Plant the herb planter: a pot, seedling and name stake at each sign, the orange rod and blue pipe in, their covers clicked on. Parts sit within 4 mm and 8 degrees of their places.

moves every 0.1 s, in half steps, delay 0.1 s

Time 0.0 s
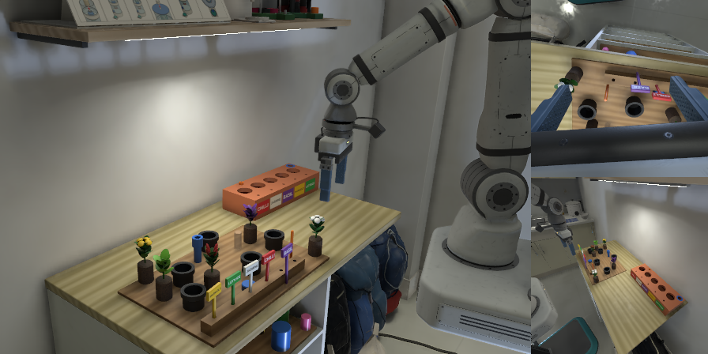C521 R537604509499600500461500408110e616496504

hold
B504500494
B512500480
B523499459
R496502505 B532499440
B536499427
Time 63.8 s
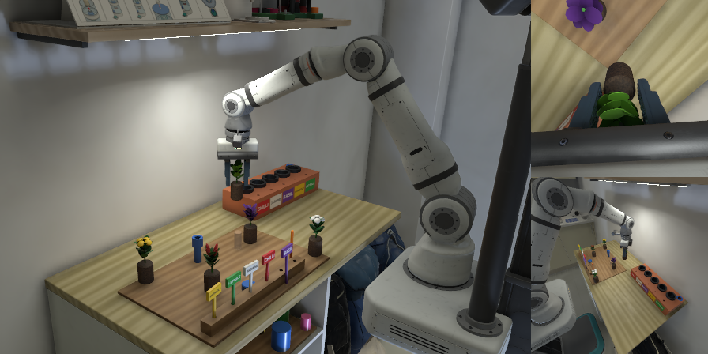C521 R482628584499600500401499486039e557534543

R544498607
R544498607
R545498605
R547496604
R547498604
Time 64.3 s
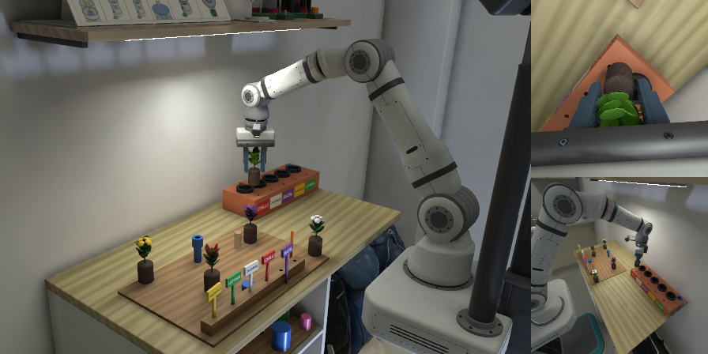C521 R493628612499600500401499486039e560538556

R549498605
R550500603
R552500604
R554500603
R555502601
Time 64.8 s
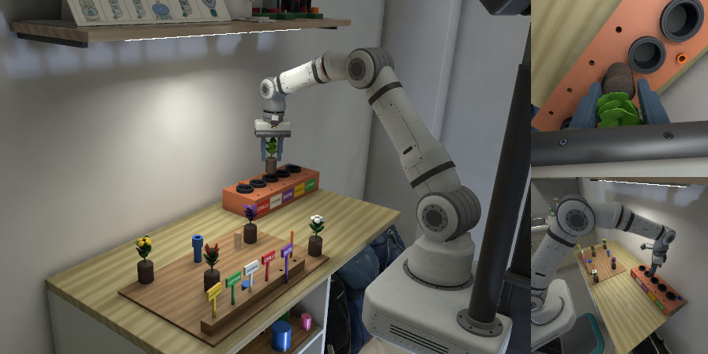C521 R506628639499600500401499486039e563545570

R558504600
R557506597
R555508590
R551510578
R538512558
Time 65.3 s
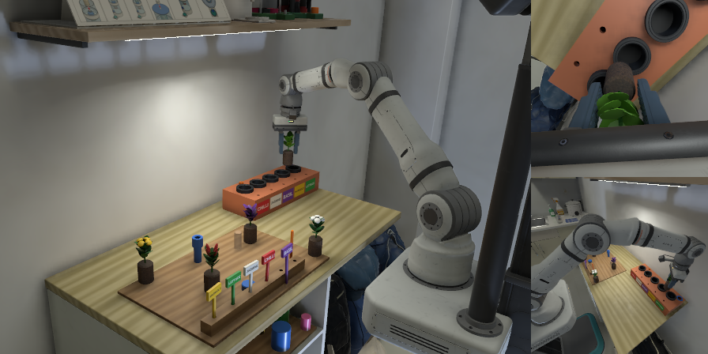C521 R521629663499600500401499486039e567556584

R523514535
R509510514
hold
hold
hold
R500508500501500498500
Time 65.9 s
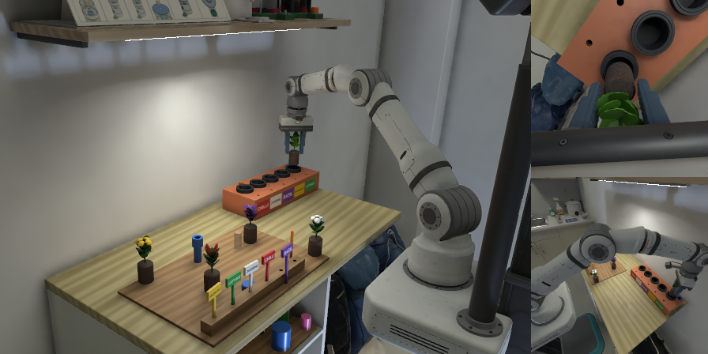C521 R524631668499600500401499486039e568559587

R502518501
R502522501
R502520501
R500526500
R500536500
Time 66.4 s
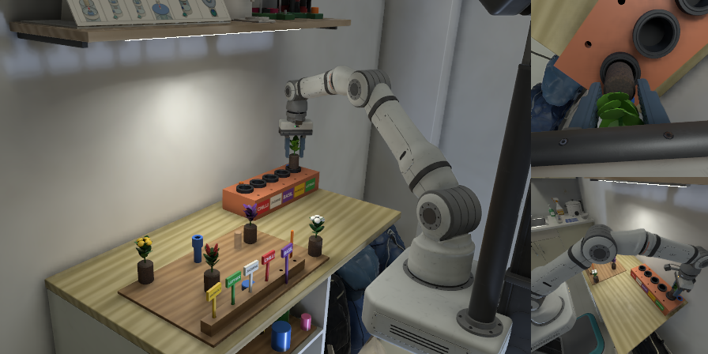C521 R524635668500600501401500486039e568560588

R500540500
R501534498500500500511
R501520498
hold
hold
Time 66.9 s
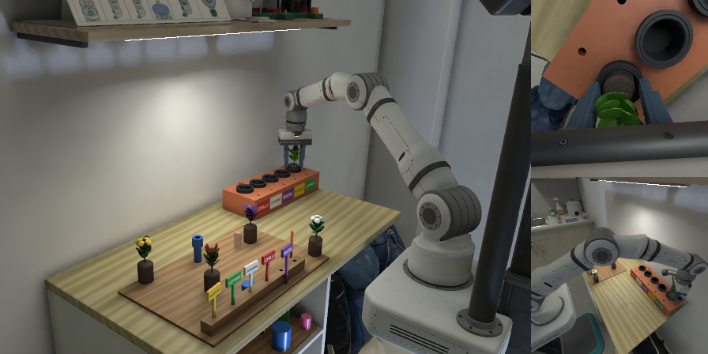C521 R524644668500600500401500486050e567562589

R500498500
hold
hold
hold
R500480500
R500454500
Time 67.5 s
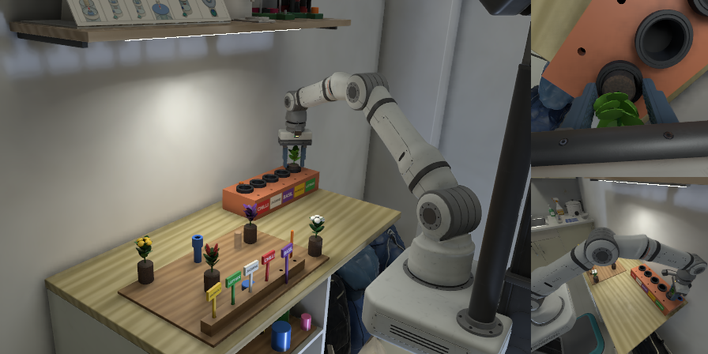C521 R524644668500600500401500486050e567562589

R500426500
R500412500
R498420495
R492438486
R483454472
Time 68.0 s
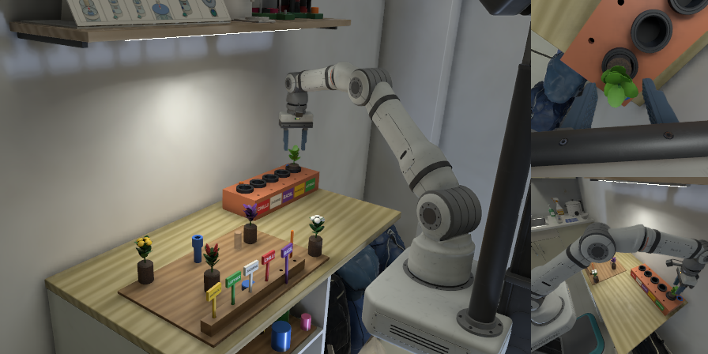C521 R524625667500600501401500486050e568557586

R472462455500500500504
R460470431
R451474412
R444482401
R442488400
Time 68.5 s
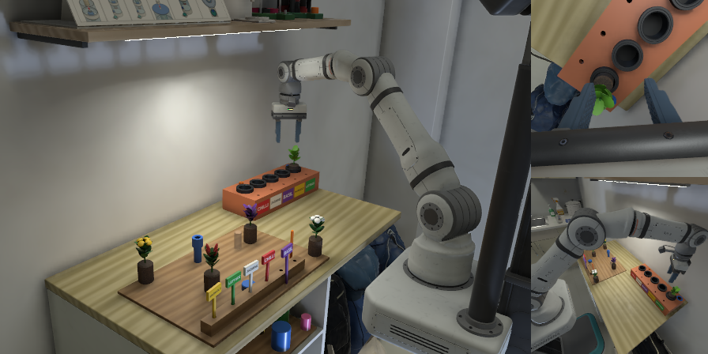C521 R514617651500600501401500486054e566546573

R444494401
R444498401
R444500401
R442502400
R442502400
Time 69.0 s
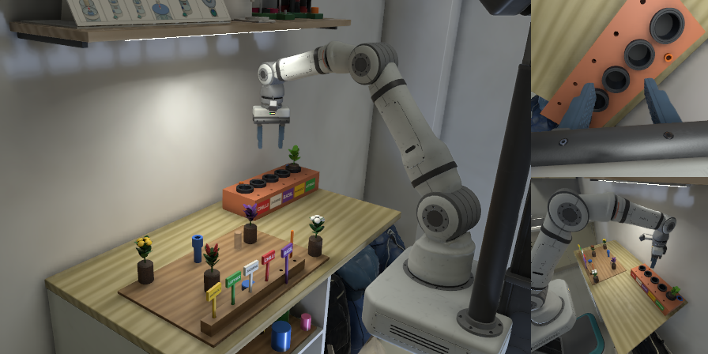C521 R499616625500600501401500486054e563538559

R443504398
R444506401
R444508401
R442508400
R442508400
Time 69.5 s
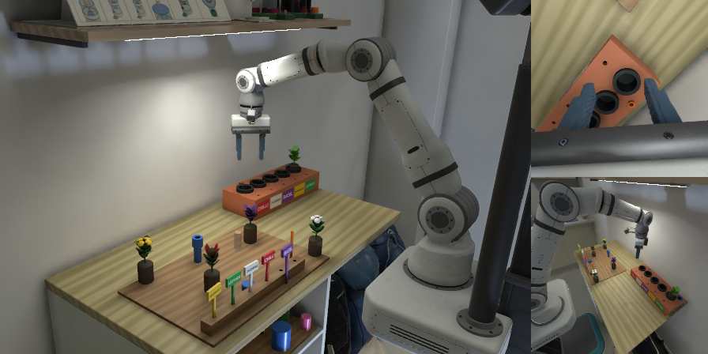C521 R485618599500600501401500486054e558535547

R444508401
R444508401
R442508400
R442508400499500502500
R444510401
